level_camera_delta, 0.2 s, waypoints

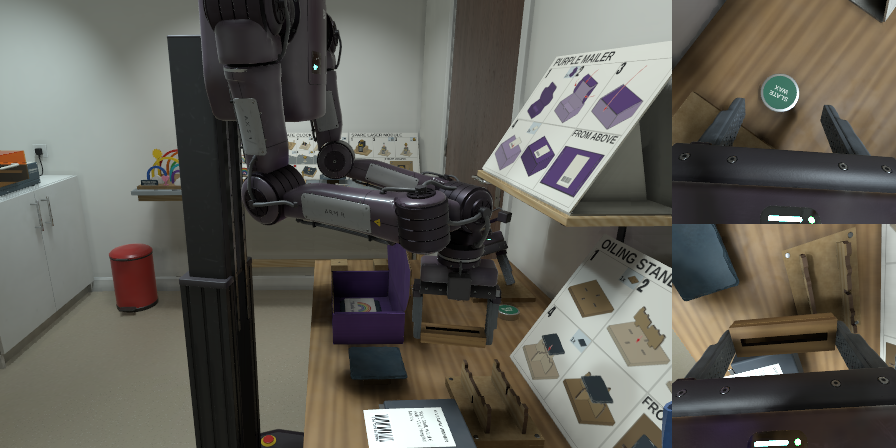R 187 374 650, 0 100 0, 98 0 -17, 100. L 389 451 1012, 30 85 -43, -84 2 -54, 80. Base. Camera 524, 0 28 96, 100 0 0

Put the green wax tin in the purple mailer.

R499500500500500500490 L500503496502500504500 B500500500
